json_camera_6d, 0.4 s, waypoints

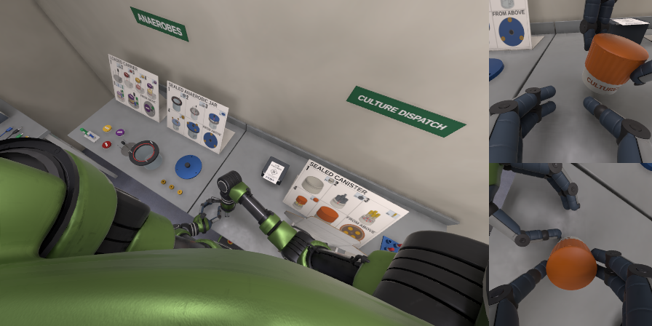R -89 198 888, -15 25 96, -2 -97 25, 51, tips 0 -34 144, 12 35 146, -12 33 146. L -155 224 932, 41 -57 71, 86 50 -9, 37, tips 0 26 145, 12 -28 147, -12 -27 147. Base. Camera 1789, 0 -45 -89
{"right": {"position": [-0.089, 0.198, 0.888], "rotation": [-0.989, -0.016, -0.149, -0.022, -0.969, 0.247], "gripper": 0.051, "thumb": [0.000, -0.034, 0.144], "index": [0.012, 0.035, 0.146], "middle": [-0.012, 0.033, 0.146]}, "left": {"position": [-0.155, 0.224, 0.932], "rotation": [0.305, -0.653, -0.693, 0.860, 0.502, -0.095], "gripper": 0.037, "thumb": [0.000, 0.026, 0.145], "index": [0.012, -0.028, 0.147], "middle": [-0.012, -0.027, 0.147]}, "base": [0.000, 0.000, 0.000]}

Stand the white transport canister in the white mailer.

{"right": {"position": [-0.016, 0.242, 0.844], "rotation": [-0.915, 0.287, -0.285, -0.311, -0.949, 0.042], "gripper": 0.036, "thumb": [0.000, -0.008, 0.137], "index": [0.012, 0.012, 0.140], "middle": [-0.012, 0.012, 0.140]}, "left": {"position": [-0.164, 0.212, 0.931], "rotation": [0.266, -0.715, -0.647, 0.898, 0.428, -0.104], "gripper": 0.024, "thumb": [0.000, 0.022, 0.144], "index": [0.012, -0.023, 0.145], "middle": [-0.012, -0.023, 0.146]}, "base": [0.000, 0.000, 0.000]}
